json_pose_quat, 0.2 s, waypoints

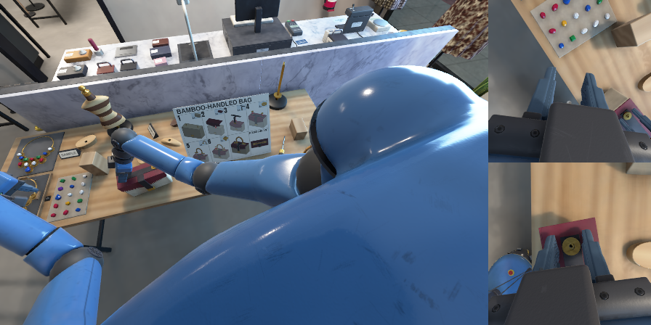R 638 157 989, 15 51 -85, 96 -27 0, 32. L 654 380 1123, 35 10 -93, 39 -92 5, 36. Base. Head -39 61. Camera 81 -41 1658, 38 -30 -87, -63 -78 0
{"right": {"position": [0.638, 0.157, 0.989], "rotation": [0.165, -0.766, -0.581, -0.221], "gripper": 0.032}, "left": {"position": [0.654, 0.380, 1.123], "rotation": [0.013, -0.962, -0.201, -0.185], "gripper": 0.036}, "base": [0.000, 0.000, 0.000], "head": [-0.678, 1.064]}

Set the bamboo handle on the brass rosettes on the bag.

{"right": {"position": [0.636, 0.154, 1.002]}, "left": {"position": [0.654, 0.380, 1.122]}}
